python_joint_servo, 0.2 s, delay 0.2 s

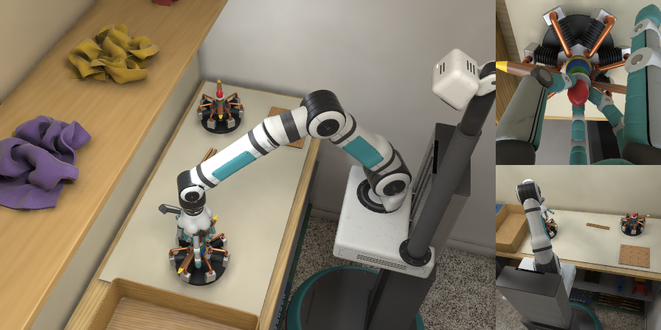R joints -27 34 92 0 55 168, 578 265 162, 0 0 -100, -77 -63 0, 22, tips 0 -18 145, 96 -32 142, 11 15 146, -11 16 146, -90 -29 145. Torso joints 729. Base. Camera 172 1082 1487, 19 -64 -74, -96 -28 0
arm.servo_j([-0.473, 0.587, 1.602, -0.002, 0.954, 2.932])
arm.gripper.move(0.022)
arm.move_thumb(0.000, -0.018, 0.145)
arm.move_index(0.096, -0.032, 0.142)
arm.move_middle(0.011, 0.015, 0.146)
arm.move_ring(-0.011, 0.016, 0.146)
arm.move_little(-0.090, -0.029, 0.145)
torso.move(0.729)
base.move(0.000, 0.000, 0.000)

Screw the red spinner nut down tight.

arm.servo_j([-0.472, 0.584, 1.606, 0.004, 0.949, 2.660])
arm.gripper.move(0.024)
arm.move_thumb(0.000, -0.019, 0.145)
arm.move_index(0.098, -0.032, 0.142)
arm.move_middle(0.012, 0.015, 0.146)
arm.move_ring(-0.012, 0.016, 0.147)
arm.move_little(-0.090, -0.030, 0.145)
